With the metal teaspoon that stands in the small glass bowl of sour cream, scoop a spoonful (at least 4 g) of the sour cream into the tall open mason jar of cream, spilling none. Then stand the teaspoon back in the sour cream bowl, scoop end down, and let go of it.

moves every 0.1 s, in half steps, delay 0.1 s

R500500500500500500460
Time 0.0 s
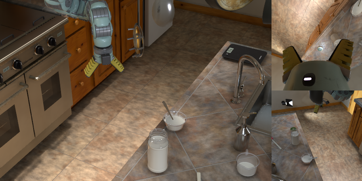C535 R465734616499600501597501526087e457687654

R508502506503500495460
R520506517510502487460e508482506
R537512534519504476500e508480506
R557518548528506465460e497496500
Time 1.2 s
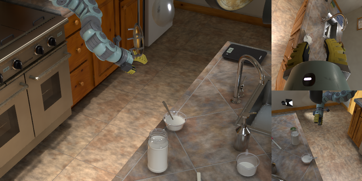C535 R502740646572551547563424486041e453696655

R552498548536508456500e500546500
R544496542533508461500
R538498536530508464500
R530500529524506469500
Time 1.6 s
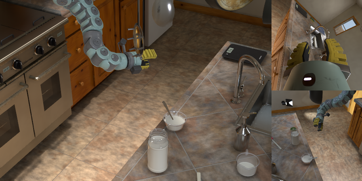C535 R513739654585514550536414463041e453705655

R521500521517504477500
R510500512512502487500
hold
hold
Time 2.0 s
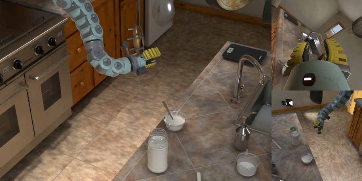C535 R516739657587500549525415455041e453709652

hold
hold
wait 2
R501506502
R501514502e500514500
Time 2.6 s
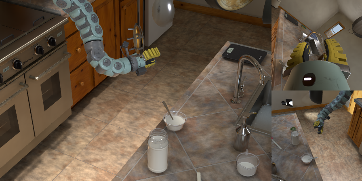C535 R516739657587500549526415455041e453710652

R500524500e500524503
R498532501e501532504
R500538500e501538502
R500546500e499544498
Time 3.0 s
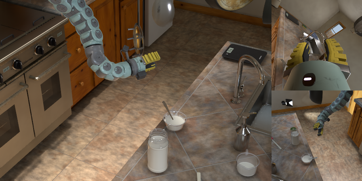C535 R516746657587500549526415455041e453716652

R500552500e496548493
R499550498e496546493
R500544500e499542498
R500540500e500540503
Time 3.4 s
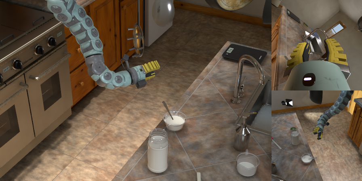C535 R516756657587500549526415455041e452726651

R500540500e500542503
R500542500e501542502
R500544500e500542500
R500544500e499544498
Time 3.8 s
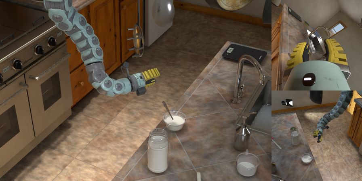C535 R516766657587500549526415455041e452736651

R500542500e500542503
R500544500e501542502
R500546500e500544500
R500546500e500544500
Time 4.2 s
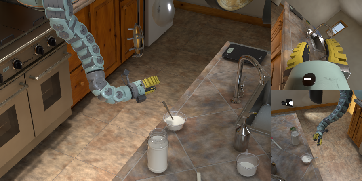C535 R516775657587500549526415455041e452745651

R500544500e498544501
R500544500e498544501
R500544500e500544500
R500544500e501542502
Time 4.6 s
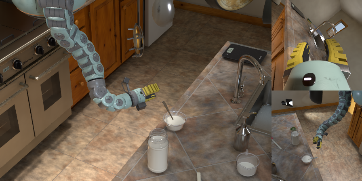C535 R516785657587500549526415455041e452755651

R500542500e501542502
R500542500e500542503
R500544500e500544500
R500544500e500544500
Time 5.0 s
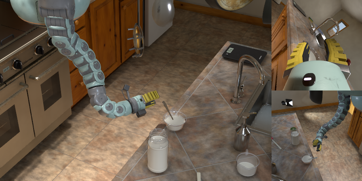C535 R516794657587500549526415455041e452764651

R500544500e500544500
R500544500e500544503
R500544500e500542503
R500538500e502540506
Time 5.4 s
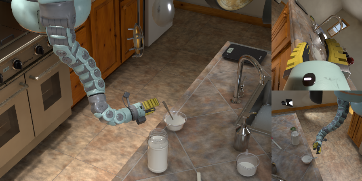C535 R516804657587500549526415455041e452774651

R500530500e503534510
R501522502e504524507
R501514502e501512502
hold
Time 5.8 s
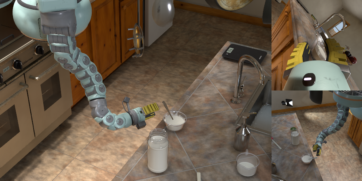C535 R517809657587500549526415455041e453779653

R499502498
hold
hold
hold
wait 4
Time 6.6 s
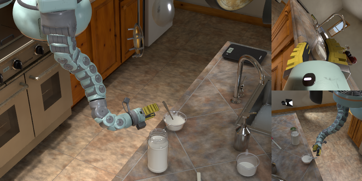C535 R516809657587500549526415455041e453779653

hold
R509500508500500500479
R523498517
R538494528
R544492533
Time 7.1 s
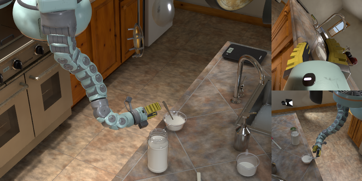C535 R521808660587500549525414455038e455779653

R541494533
R535496525
R524500516497500500500
R515500508
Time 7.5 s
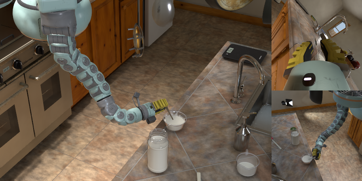C535 R529807666587500550525414455022e458778653

hold
R501500502501500502500
R500500500501500502478
R500500500
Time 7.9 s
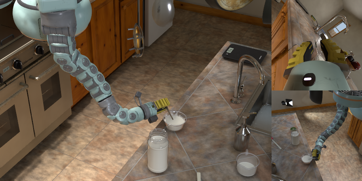C535 R530807667587500550526414455022e458778653

hold
hold
hold
hold
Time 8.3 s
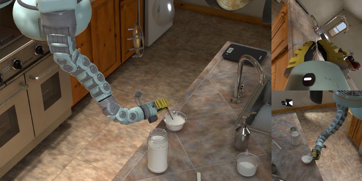C535 R530807667587500550526414455002e458778653

hold
hold
hold
hold
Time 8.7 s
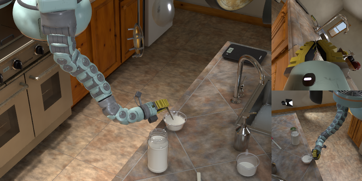C535 R529807667587500550526414455000e458778653

hold
hold
R497488505505500503500
R493476511514500507500
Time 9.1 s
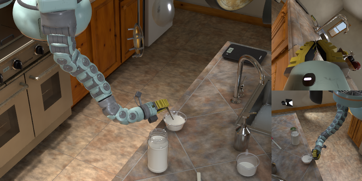C535 R529806667587500550527415454000e458777654

R492470518520500511500
R492468515525500513500
hold
R503498500503498500500
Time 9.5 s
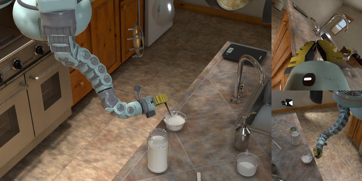C535 R527801669587500549533425443000e459772661

R506514492488498492500
R507526486475500487500
R504528489469500482500
R499524496463500479500
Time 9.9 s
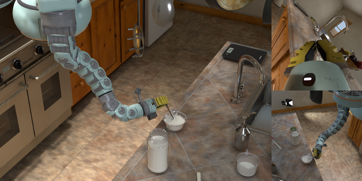C535 R529805667586500550526414455000e458776655

R495520504455500472500
R493518511448500470500
R495508510448500470500
R498490507455500472500
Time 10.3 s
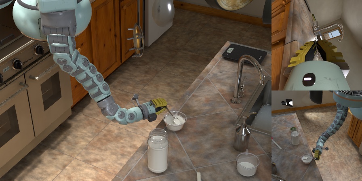C535 R528808669587500550507401488000e456779654

R500468506472500482500e496484532
R500450506487500490500e495476541
R501440507493500495500e497468542
R499424508
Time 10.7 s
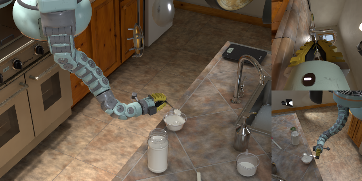C535 R527800670587501550498400504000e456774662

R499410508
R498412507503500500500e493444532
R499418508506500500500e485458523
R501436507e485472516
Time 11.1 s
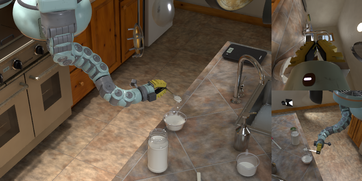C535 R526782671587501550499400503000e455762669

R501458504e489486509
R500478503e493498504
Re497500503
hold
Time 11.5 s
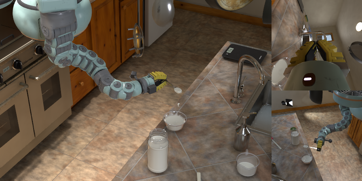C535 R526776671587500550499400502000e453760670

hold
hold
hold
hold
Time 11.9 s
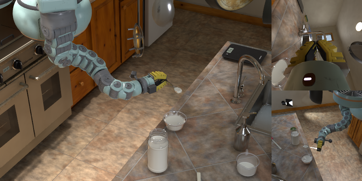C535 R526776671587500550499400502000e453760670

hold
hold
hold
hold
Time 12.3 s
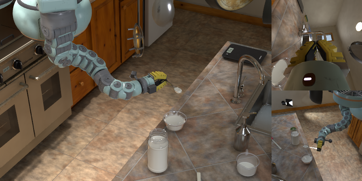C535 R526776671587500550499400502000e453760670

hold
hold
hold
hold
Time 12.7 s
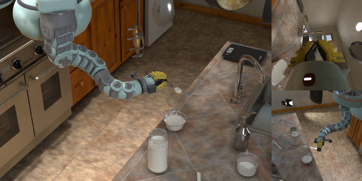C535 R526776671587500550499400502000e453760670

hold
hold
hold
R499500490500502500500
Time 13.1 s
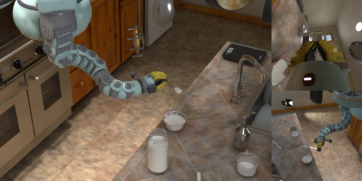C535 R526776671587500550499400502000e453760670

R496500477500506500500e493506495
R493500458500514500500e484518493
R492500444500518500500e478524490
R491500428502522499500e479526484
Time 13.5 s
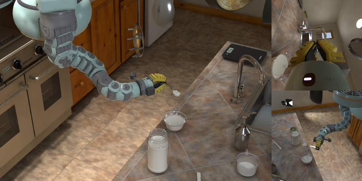C535 R525777663591501542500400502000e451763669

R490498421500524497500e486520483
R489500417500526500500e494510484
R490502414500528500500
R491500410500528500500
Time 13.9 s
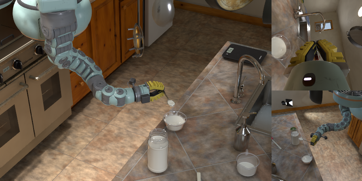C535 R522777646597500524500400502000e449766665

R491500410500526500500
R492502407500526500500
R490502408500526500500
R491500416500524500500
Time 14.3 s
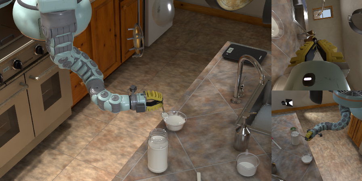C535 R520777626600500505500400502000e451768659

R494500426500522500500
R496500446500516500500
R497502466498510501500
R498502486
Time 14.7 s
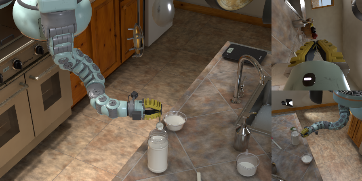C535 R519777614600500493500400502000e452769654

hold
hold
hold
R500500500
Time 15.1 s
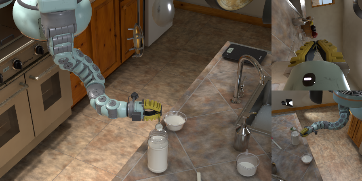C535 R519777613600500492500400502000e452769654

R500494500507500499500
R498484501519500497500
R498468501536500498500
R496452495553500497500e504476502
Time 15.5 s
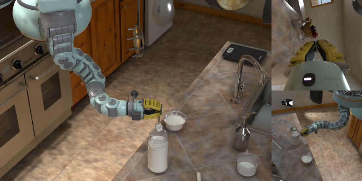C535 R518774614600500492499401488000e453766655

R495444485567500495500e499484493
R496444477573500496500e503488482
R497446466574500494500e509488471
R496448456574500494500e512492458
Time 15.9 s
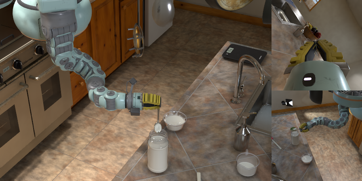C535 R517762609600500492496420441000e454763652

R496458446574500494500e515492450
R496466440574500494500e519490442
R495474433573500496500e518488435
R494484429574500497500e513492429
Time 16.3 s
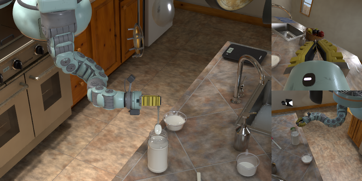C535 R517754596600500492493462408000e458760640

R494492426573500496500e506498427
R493502424573500496500e499500425
R492512426574500497500e496496427
R493522427572500498500
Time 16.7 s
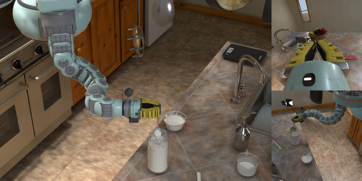C535 R515754580600500493493516401000e458760624

R495526439561500498500
R495522457546502498500
R498516476528502499500
R499508490
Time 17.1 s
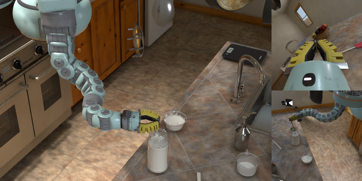C535 R514759570600500492493549413000e455760614

hold
hold
hold
hold
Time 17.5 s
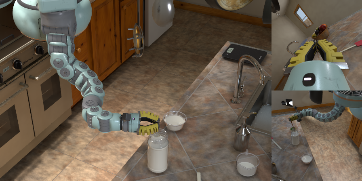C535 R514759570600500492493549413000e455760614

hold
R501500502
hold
R501500502
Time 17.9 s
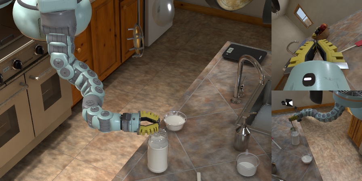C535 R514759570600500492493549413000e455760614

hold
hold
hold
hold
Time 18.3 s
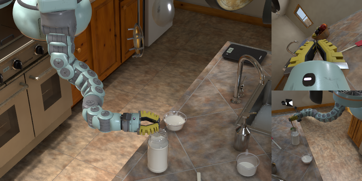C535 R515759570600500492493549413000e455760614

hold
hold
hold
hold
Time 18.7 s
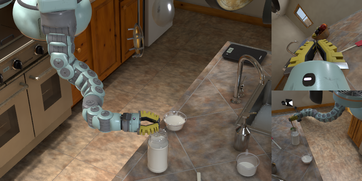C535 R515759570600500492493549413000e455760614

hold
hold
hold
hold
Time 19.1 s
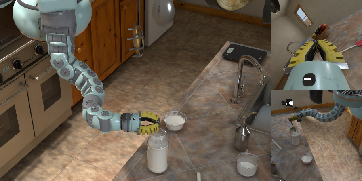C535 R515759570600500492493549413000e455760614

hold
hold
hold
hold
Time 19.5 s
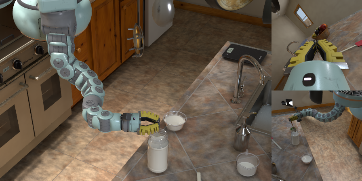C535 R515759570600500492493549413000e455760614

R500492513487500500500
R503482529472500501500
R506476553449500502500
R506472571427500504500
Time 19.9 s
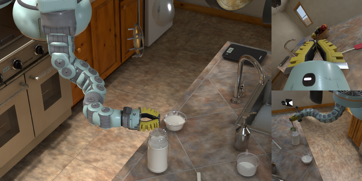C535 R515756576600500492493530405000e457759620

R508480586415500505500
R508492593409500504500e487528583
R510508594406500504500e468540580
R509520590405498503500
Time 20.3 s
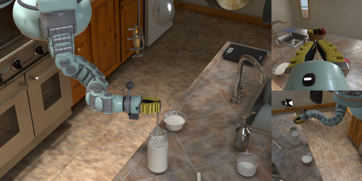C535 R516755595600501492493466406000e455764638

R507534581408498503500
R505544570408500503500
R504556557408502503500
R504562544410500503500e436544502
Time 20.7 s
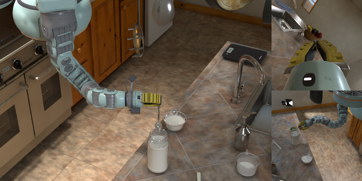C535 R518764611600500493496414449000e443773647

R504556541422496504500e447534490
R505548546436492502500
R508532567457484500500
R509520587479476500500
